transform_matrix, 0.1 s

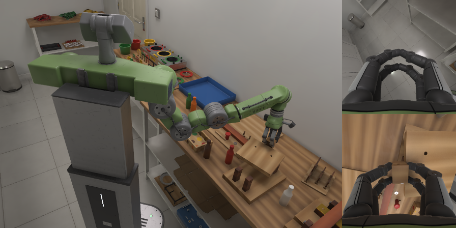R 249 -728 152, -13 -9 -99, -86 50 7, 28, tips 19 -19 145, 18 24 146, -18 23 146, -18 -21 145. L 460 418 184, 62 35 -70, 12 -93 -35, 0, tips 18 7 141, 18 -2 142, -18 -5 141, -18 4 141. Base. Camera -744 -408 961, 79 16 -59, 22 -97 4
right matrix: -0.486 -0.863 -0.135 0.249 -0.862 0.499 -0.089 -0.728 0.145 0.073 -0.987 0.152; gripper: 0.028; thumb: 0.019 -0.019 0.145; index: 0.018 0.024 0.146; middle: -0.018 0.023 0.146; ring: -0.018 -0.021 0.145
left matrix: 0.777 0.122 0.618 0.460 -0.132 -0.928 0.349 0.418 0.616 -0.353 -0.704 0.184; gripper: 0.000; thumb: 0.018 0.007 0.141; index: 0.018 -0.002 0.142; middle: -0.018 -0.005 0.141; ring: -0.018 0.004 0.141
base: 0.000 0.000 0.000

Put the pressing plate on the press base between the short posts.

right matrix: -0.617 -0.766 -0.179 0.207 -0.769 0.635 -0.071 -0.737 0.168 0.094 -0.981 0.147; gripper: 0.013; thumb: 0.019 0.023 0.117; index: 0.017 -0.035 0.098; middle: -0.019 -0.035 0.097; ring: -0.018 0.033 0.102
left matrix: 0.778 0.122 0.617 0.460 -0.132 -0.928 0.349 0.418 0.615 -0.352 -0.706 0.184; thumb: 0.018 -0.019 0.122; index: 0.018 0.035 0.109; middle: -0.018 0.031 0.110; ring: -0.018 -0.032 0.109
